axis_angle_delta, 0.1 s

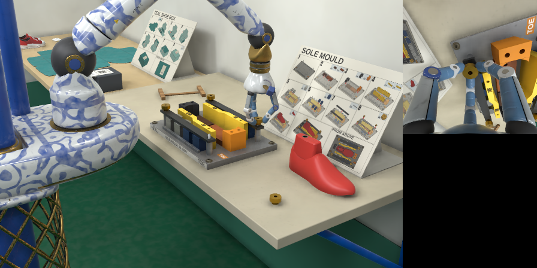R 569 -110 914, -1 0 -100, -69 72 0, 23, tips 0 -19 146, 18 10 146, -15 10 145. Base. Camera -317 -1254 1487, 47 79 -40, 85 -52 -1

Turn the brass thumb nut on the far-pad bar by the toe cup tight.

position: 0.0 -0.1 0.1; rotation: 0.00 0.00 -1.00 30.0; gripper: 0.9; thumb: 0.0 1.0 -0.5; index: -1.4 -0.8 -0.8; middle: 1.2 -0.9 -0.7
base: 0.0 0.0 0.0
